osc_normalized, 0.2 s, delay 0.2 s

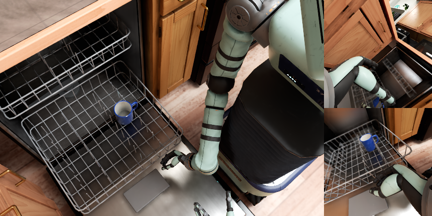R 474 -166 122, 82 -18 -55, -49 -71 -50, 13, tips 13 27 105, 18 52 105, 3 52 106. L 477 52 389, -32 -94 10, -95 32 3, 81, tips 13 10 103, 18 -89 104, 3 -89 105. Camera 696 51 1289, -29 -32 -90, -78 62 3

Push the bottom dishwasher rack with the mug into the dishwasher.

[0.006, 0.000, -0.005, -0.035, 0.003, -0.013, 0.69, 0.000, 0.000, 0.000, 0.000, 0.000, 0.000, 0.000, 0.000, 0.000, 0.000, 0.000, 0.000, 0.000, 0.000, 0.000, -1.00, 0.000, 0.000, 0.000, 0.000, 0.000, 0.000, 0.000, 0.000, 0.000]
